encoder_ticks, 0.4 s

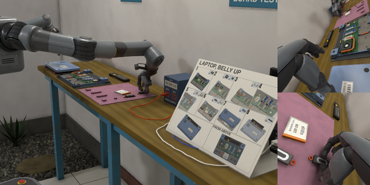R joints 49 70 -49 66 118 -70 -71, 612 -410 8, 0 0 -100, 38 92 0, 6, tips 17 29 107, 25 59 109, 6 44 69, -13 40 61. L joints 30 70 -14 91 115 -71 -53, 590 319 124, 11 -24 -97, -38 89 -26, 96, tips 17 13 122, 29 -106 123, 6 -107 125, -18 -107 121. Torso joints 568. Base. Camera -518 -1682 490, 63 73 -27, 76 -65 0
2608,2839,1494,2802,3385,1251,1245,6,17,29,107,25,59,109,6,44,69,-13,40,61,2389,2850,1884,3086,3360,1237,1443,96,17,13,122,29,-106,123,6,-107,125,-18,-107,121,568,0,0,2048

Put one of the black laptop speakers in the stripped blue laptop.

2614,2894,1510,2895,3386,1260,1332,0,17,36,104,24,52,106,6,44,65,-13,41,57,2389,2850,1884,3085,3360,1236,1443,96,17,13,122,29,-106,123,6,-107,125,-18,-107,121,568,0,0,2048
